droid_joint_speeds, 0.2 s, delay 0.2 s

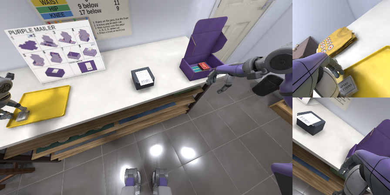R joints 41 65 -7 118 67 -77 9, 458 -320 142, -8 -3 -100, 94 34 -9, 44, tips 15 17 124, 21 76 126, 4 76 125, -13 77 122. L joints 76 81 -71 77 54 -82 116, 368 650 38, 0 0 -100, 36 -93 0, 52, tips 15 -14 124, 24 -81 125, 6 -81 125, -10 -40 66. Torso joints 427. Base. Head 0 56. Camera 159 0 492, 56 0 -83, 0 -100 0

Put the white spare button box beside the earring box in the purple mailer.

[0.00, 0.00, 0.00, 0.00, 0.00, 0.00, 0.00, 0.54, 0.000, 0.000, 0.000, 0.000, 0.000, 0.000, 0.000, 0.000, 0.000, 0.000, 0.000, 0.000, -0.01, -0.01, 0.00, -0.01, 0.00, 0.01, 0.01, 0.46, 0.000, 0.000, 0.000, 0.000, 0.000, 0.000, 0.000, 0.000, 0.000, 0.000, 0.000, 0.000, 0.000, 0.000, 0.000, 0.00, 0.00, 0.00]
